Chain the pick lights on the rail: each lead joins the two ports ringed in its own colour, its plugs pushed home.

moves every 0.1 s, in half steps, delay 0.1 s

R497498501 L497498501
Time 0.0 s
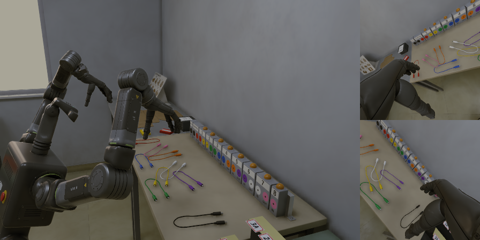C518 R483583477500600500578500562096t515488623i521606624m504606625r487607622l472604602e452600421 L405579567500600500422500438096t515512623i521394624m504394625r487393622l472396602e339575598

R496494500 L496494500
R494484499e498488499 L492486498e499490497
R492470498501500498500e495476497 L491472495501500498500e496478495
R490458497e494466494 L491460495e494464494
R491454495501500498500e496460495 L492454498501500498500e496458495
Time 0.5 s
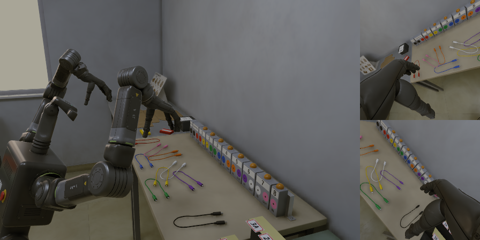C518 R483581476500600500578500562096t515488623i521606624m504606625r487607622l472604602e451597421 L404576567500600500422500438096t515512623i521394624m504394625r487393622l472396602e339573597

R495446497e497452501 L494448499e497454493
R496440500e498448508 L496442500e501454491
R496442502e498448508 L497444501e501456491
R497446501e495450504 L497446501e501456491
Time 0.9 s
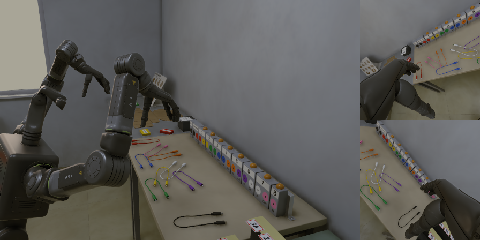C518 R481570475501600501578499562096t515488623i521606624m504606625r487607622l472604602e450588421 L403566566501600501422501438096t515512623i521394624m504394625r487393622l472396602e338564596

R497450501e494452499 L497450501501500498500e500458493
R497450501501500498500e494452499 L497452501e497458493
R497454501e492456498 L497456501e496458495
R497454501e494454499 L497454501e497458493
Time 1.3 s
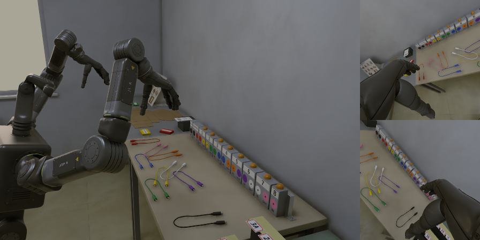C518 R481560475501600501578499562096t515488623i521606624m504606625r487607622l472604602e449578422 L403556566501600501422502438096t515512623i521394624m504394625r487393622l472396602e338555594

R497450501e493452500 L497450501e498456492
R499448502e493450503 L497450501e499456490
R498452503e493452503 L498454503e498458492
R498456503e495456501 L498456503e498460492
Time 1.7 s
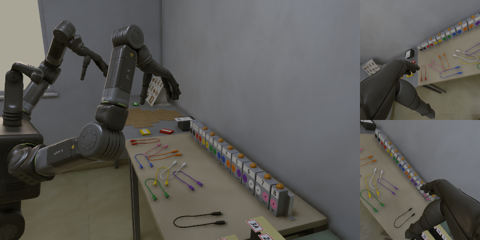C518 R482551475501600501578498562096t515488623i521606624m504606625r487607622l472604602e447569422 L403547566501600501422502438096t515512623i521394624m504394625r487393622l472396602e337547593

R497458501e495458501 L499458502500500500500e500462493
R497454501e493456503 L497454501e501460491
R497456501e495456504 L497456501e500460493
R499454502e495454504 L499456502e500460493
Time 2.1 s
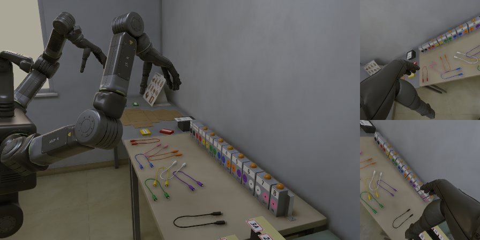C518 R482543476501600501578498562096t515488623i521606624m504606625r487607622l472604602e446560422 L403539566501600501422501438096t515512623i521394624m504394625r487393622l472396602e337539591

R499454502e495454504 L499456502e500460493
R499454502499500502500e494454506 L499456502e500460493
R498456503e497458505 L498456503499500502500e500460493
R498454503e498456508 L498454503e500458493
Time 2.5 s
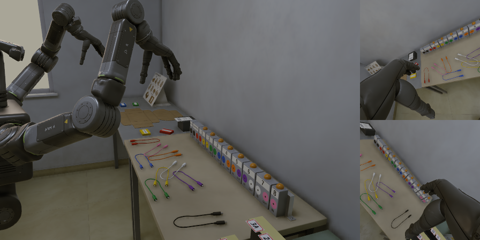C518 R482535476501600501578499562096t515488623i521606624m504606625r487607622l472604602e445552423 L404531566501600501422501438096t515512623i521394624m504394625r487393622l472396602e336532590

R499452502e498456508 L498452503e500456493
R499452502e499458509 L499452502e500458493
R499454502e499460509 L499454502e500458496
R498458503e500462504 L499460502e498460499
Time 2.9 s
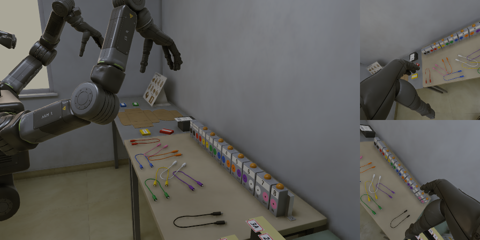C518 R483526476500600501578499562096t515488623i521606624m504606625r487607622l472604602e445543424 L404522567500600500422500438096t515512623i521394624m504394625r487393622l472396602e336523588

R498468503e499468497 L499470502e498466503
R499478502498500499500e499476497 L499480502e499476502
hold
L496496502
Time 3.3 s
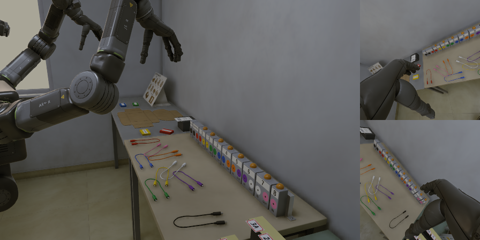C518 R483520477500600501578499562096t515488623i521606624m504606625r487607622l472604602e445537425 L405516567500600500422500438096t515512623i521394624m504394625r487393622l472396602e336517589

hold
R495494501
hold
hold
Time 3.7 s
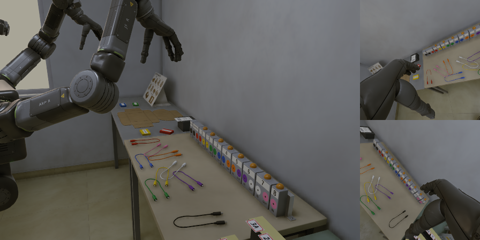C518 R483520477500600500578500562096t515488623i521606624m504606625r487607622l472604602e445537425 L405516567500600500422500438096t515512623i521394624m504394625r487393622l472396602e336517589

hold
Li499500500m500513500r500505501
Li496500500m500539491r500528499l501515506
Li495500500m501556468r501559478l505546502
Li496500500m502544454r502557452l507562477
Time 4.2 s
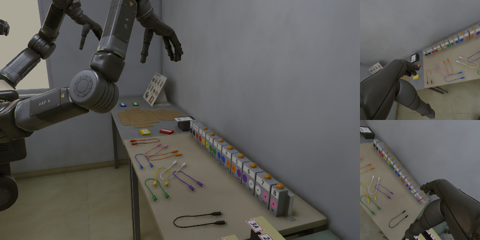C518 R483520477500600500578500562096t515488623i521606624m504606625r487607622l472604602e445537425 L405516567500600500422500438094t515512623i520394624m504412624r487404623l472400604e336517589

Lm502521462r503531449l505545453
Lm501505481l502516461
Ll500500480
Lm500500498
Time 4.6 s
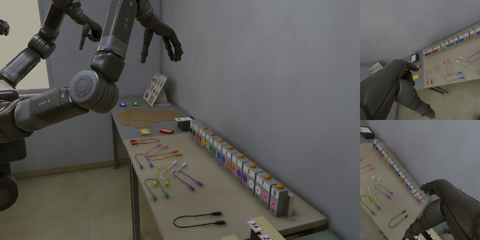C518 R483520477500600500578500562096t515488623i521606624m504606625r487607622l472604602e445537425 L405516567500600500422500438072t515512623i516395624m506457576r490460569l478462566e336517589

Lr500500499
Ri498500500m500487500r500495501 Ll501500498
Ri496500500m500461491r500472499l501485506 Ll501500499
Ri495500500m501444468r501440477l505454502
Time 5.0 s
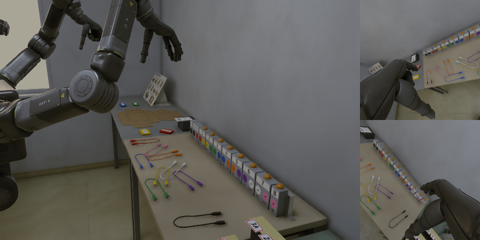C518 R483520477500600500578500562096t515488623i521606624m504603625r487605622l472604602e445537425 L405516567500600500422500438072t515512623i516395624m506457574r490460567l478461560e336517589

Rm502456454r502443452l507438477
Ri498500500m502479462r506470449l506455454
Rm501495481r502494470l504484459
Rr500500489
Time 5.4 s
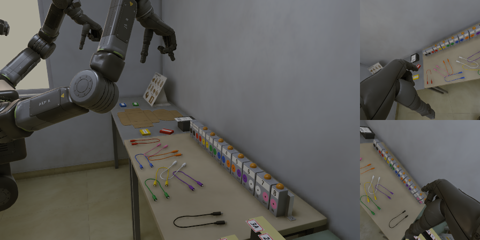C518 R483520477500600500578500562071t515488623i516604624m506544581r490540577l478539581e445537425 L405516567500600500422500438072t515512623i516395624m506457574r490460566l479461560e336517589

Rm500500498l501500495
Rl501501498 L495500501498496499500t500496501i499509501
L492508505497486498500t500490501i499515501e486494503
L485528514493474496500t500489501i500515496e468494514
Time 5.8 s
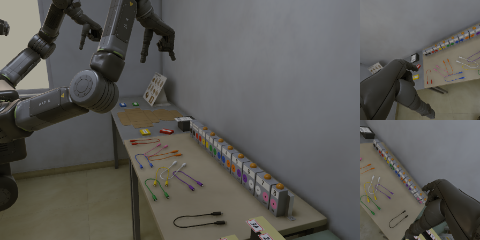C518 R483520477501600500578500562072t515488623i515606624m506544575r490540566l479538561e445537425 L405516567500600500422500437069t515511623i515398625m506457574r490460566l479461560e336517589

L473556526491464492500t500489500i500513489e441496528
L464584537490456489500t500490495i501512484e422502537
L456604546491452488500t500488488i501510488e406500537
R495496501500500500500 L452616548493454489500t500488484i501510494e406498528
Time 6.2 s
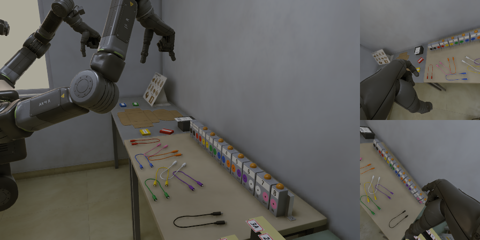C518 R483520476500600500578500562072t515488623i515606624m506544574r490540566l479539560e445537425 L401526571506600496438500422043t515496623i515419614m506457574r490460566l479461560e326516593

L452620548493456489500t500490487i501510498e420512529
R498498499 L452622548495458490500t501489493i501506499e440534534
L454620549495460490500t501490498i500505500e454548538
L455618548496462491500t501494500i500501500
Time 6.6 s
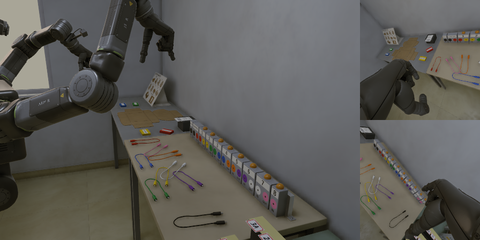C518 R483520476500600500578500562072t515488623i515606624m506544574r490540566l479539560e445537425 L393549580515599494464500407022t516481607i517431607m506457574r490460566l479461560e310519599

L460606544496466491500t501493497i502510496m500500498r500500498l500500498
L465590535498472492500t500502500i500501500m500499500r501500500l500500499
L473566526500478493500t500499500m500500501
L484544516500486496500t500496499i500504499m500501500r500500499
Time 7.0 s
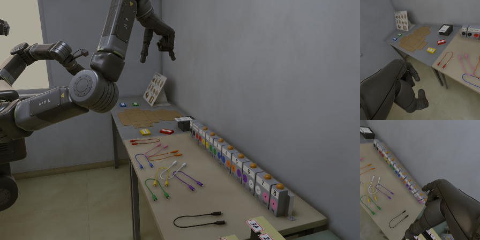C518 R483520477500600500578500562072t515488623i515606624m506544574r490540566l479539560e445537425 L386570589522597496486499401011t517473605i518437606m506456573r490460565l478461559e303529606

L490520508501492498500t500501500i500499500m500501500r499500500l500500501
L496506502t501500501i500498501
Lt500501501m500499501r500500501
hold
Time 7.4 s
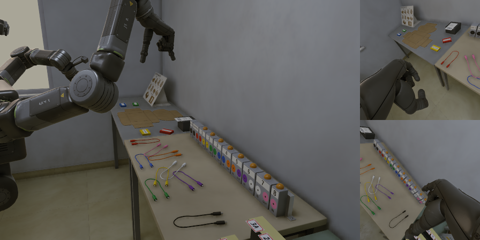C518 R483520477500600500578500562072t515488623i515606624m506544574r490540566l479539560e445537425 L383576591525597498493500400012t517473606i518435607m506457574r490460566l478461560e302532607

Ll501500500
hold
hold
L496496500
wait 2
L497498501
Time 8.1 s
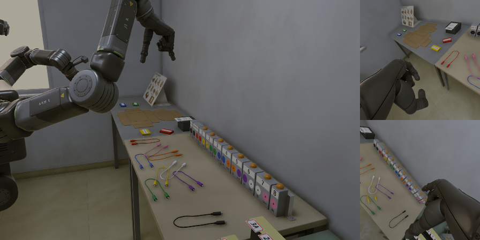C518 R483520477500600500578500562072t515488623i515606624m506544574r490540566l479539560e445537425 L383576591524597498493500400013t517473606i518434608m506456575r490460566l479461560e302532607

hold
hold
B503498498
B511493493
B520487488
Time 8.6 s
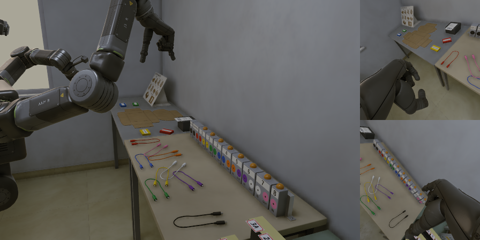C518 R483519476501600500578499562072t515488623i515606624m506544574r490540566l479539560e445537425 L384576591525597498492500400013t517473606i518434608m506456575r490460566l479461560e303532607

B529481482
B536476477
B543471473
B549467470
